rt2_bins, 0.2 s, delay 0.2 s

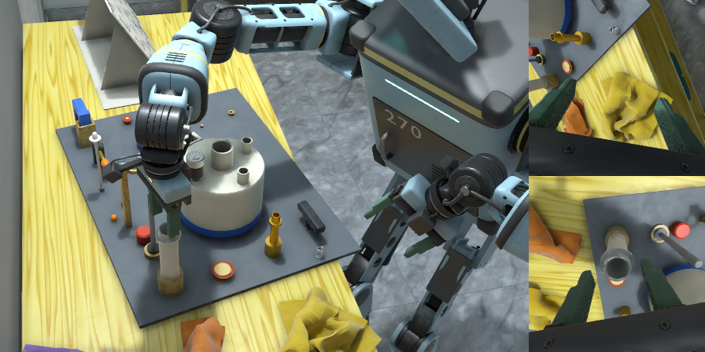R 624 -175 1023, 1 0 -100, -16 -99 0, 53. L 343 112 1031, 16 -50 -85, -27 81 -53, 90. Base. Camera 1127 541 1911, -54 -52 -67, -73 68 6

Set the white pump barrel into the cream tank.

0 127 128 119 128 128 128 131 128 128 128 128 128 128 46 128 128 128
